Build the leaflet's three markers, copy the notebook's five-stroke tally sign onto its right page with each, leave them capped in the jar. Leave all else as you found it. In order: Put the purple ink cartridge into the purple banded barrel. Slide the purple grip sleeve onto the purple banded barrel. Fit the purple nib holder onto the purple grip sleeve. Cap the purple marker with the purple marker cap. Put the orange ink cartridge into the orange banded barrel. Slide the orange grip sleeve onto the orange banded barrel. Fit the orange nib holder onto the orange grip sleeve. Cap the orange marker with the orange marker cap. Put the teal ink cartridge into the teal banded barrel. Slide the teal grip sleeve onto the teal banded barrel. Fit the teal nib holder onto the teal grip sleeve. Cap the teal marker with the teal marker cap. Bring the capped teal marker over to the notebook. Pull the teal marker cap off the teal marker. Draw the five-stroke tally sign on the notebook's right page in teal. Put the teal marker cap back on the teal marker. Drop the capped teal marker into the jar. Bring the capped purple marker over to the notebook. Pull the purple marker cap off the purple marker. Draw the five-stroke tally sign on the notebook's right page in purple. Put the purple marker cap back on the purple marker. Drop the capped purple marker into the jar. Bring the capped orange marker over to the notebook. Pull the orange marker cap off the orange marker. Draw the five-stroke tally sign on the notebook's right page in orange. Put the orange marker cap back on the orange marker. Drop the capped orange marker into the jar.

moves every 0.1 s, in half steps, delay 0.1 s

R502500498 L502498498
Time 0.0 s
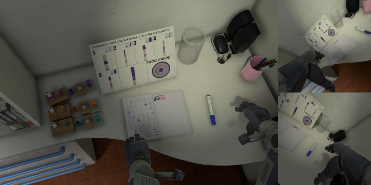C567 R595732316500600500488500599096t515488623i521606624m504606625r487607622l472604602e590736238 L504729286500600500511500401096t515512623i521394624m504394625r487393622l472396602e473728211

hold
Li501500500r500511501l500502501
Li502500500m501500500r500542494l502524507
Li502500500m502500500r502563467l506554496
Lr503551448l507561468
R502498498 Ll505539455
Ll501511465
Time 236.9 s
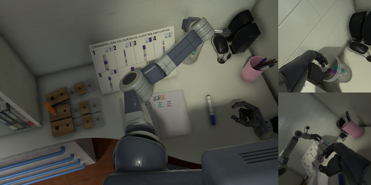C567 R596748333403494523523496597029t515525624i524569625m506569626r490540566l479539560e583744246 L558741417496600502494502400020t515470625i524435626m506436625r490457558l478459553e498706340

Lr500502504l500500503
Lr500502503l500500502
Lr500500502
Lr500500502l501500501
Ll501500501
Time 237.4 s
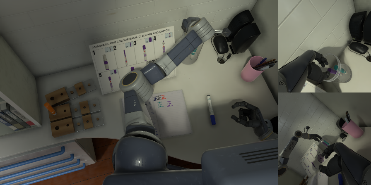C567 R596748333403494523523496597029t515525624i524569625m506569626r490540566l479539560e583744246 L558741417496600502494502400019t515471625i524437626m506436626r490460564l478460557e498706340

hold
Ll500501501
hold
hold
L500488498l501500501
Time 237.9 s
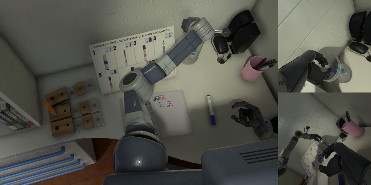C567 R596748333403494523523496597029t515525624i524569625m506569626r490540566l479539560e583744246 L558741417496600502494502400019t515471625i524437626m506436626r490459566l478461559e498706340

L500474498
L500464498
L498464498
L498474498
hold
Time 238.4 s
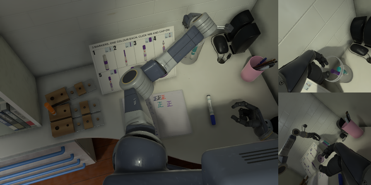C567 R596748333403494523523496597029t515525624i524569625m506569626r490540566l479539560e583744246 L558734417496600503494502400019t515471625i524437626m506436626r490459566l479461560e499703341

L500496498
hold
hold
hold
B498500502
B488501510
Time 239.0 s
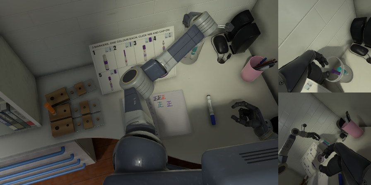C567 R596748333403494523523496597029t515525624i524569625m506569626r490540566l479539560e583744246 L558733417496600502494502400019t515471625i524437626m506436626r490459566l479461560e499703341

L499498496 B473502523
B459503535
B451504541
B451504540
B460503533
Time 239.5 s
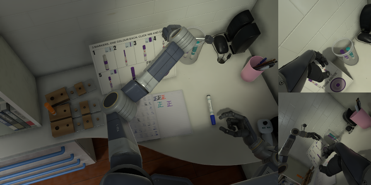C567 R580748319401494512512495599029t515525624i524569625m506569626r490540566l479539560e577743234 L533733398496600502505502400019t515471625i524437626m506436626r490459566l479461560e484703320

B475502522
hold
hold
hold
hold
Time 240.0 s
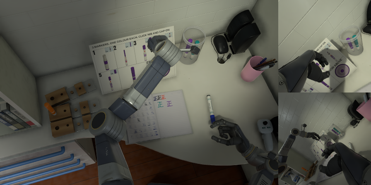C567 R574748313400494507507496600029t515525624i524569625m506569626r490540566l479539560e575744225 L523734390496600502510502401019t515471625i524437626m506436626r490459566l479461560e476703305

hold
hold
hold
hold
hold
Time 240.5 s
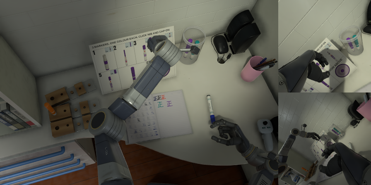C567 R574748313400494507507496600029t515525624i524569625m506569626r490540566l479539560e574744225 L522733389496600502510502401019t515471625i524437626m506436626r490459566l479461560e476703305

hold
L472500484t500504500i500495500m500495500
L442502472500498500500t500506500i500493500m500494500
L421504465
L412504460499498497500
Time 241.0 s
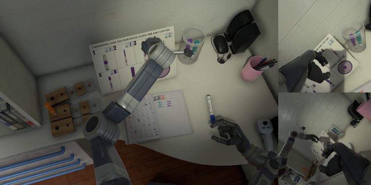C567 R574748313400494507507496600029t515525624i524569625m506569626r490540566l479539560e574744225 L515734386496600502511502401028t515475625i524432626m506431626r490459566l479461560e471706302

L408506459e436530453
L408506459500498500500e439526450
L409506457500498500500e446526448
L409506457498498499500
L408504459498496499500
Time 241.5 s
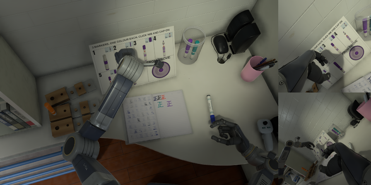C567 R574748313400494507507496600029t515525624i524569625m506569626r490540566l479539560e575744225 L487736373497600502513502401031t515476625i524430626m506430626r490459566l479461560e452716286

L410504459
L410506459498498499500
L408506459e466514444
L409504457500498500500e468512443
L411504457501498498500e476512446
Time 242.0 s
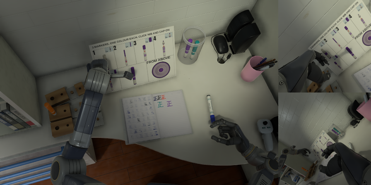C567 R573748313400494507507496600029t515525624i524569625m506569626r490540566l479539560e575744225 L462738362498600501515502401031t515476625i524430626m506430626r490459566l479461560e443721270

L410506459499498497500e481510449
L408504459498496499500e484508453
L408504459e486506455
L411506457500498500500e485504457
L411506457
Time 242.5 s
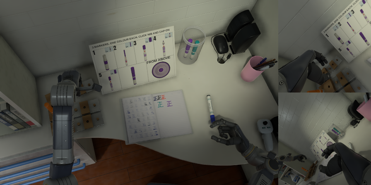C567 R573748313400494507507496600029t515525624i524569625m506569626r490540566l479539560e575743225 L439739353499600501517501402031t515476625i524430626m506430626r490459566l479461560e439723259

L411504457498498499500
L410502459498496499500
L416504461
L434504470500498500500
L455500478
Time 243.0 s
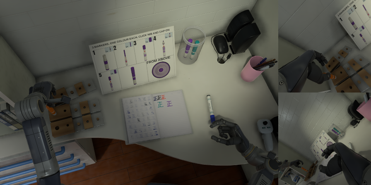C567 R573748313400494507507496600029t515525624i524569625m506569626r490540566l479539560e575744225 L415741342500600500520500402031t515476625i524430626m506430626r490459566l479461560e436723249

L473498485
L486498491
L495498496
L501498498e495496496
hold
